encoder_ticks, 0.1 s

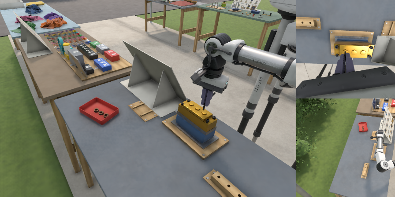R joints -44 109 75 124 66 91 -98, 585 -143 195, 0 0 -100, 26 -96 0, 5. Torso joints 608. Base. Camera 1115 219 639, -48 -66 -58, -81 58 0
1548,3291,2900,3453,2794,3085,937,5,608,0,0,2048

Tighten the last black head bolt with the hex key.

1511,3298,2900,3452,2787,3084,743,0,608,0,0,2048
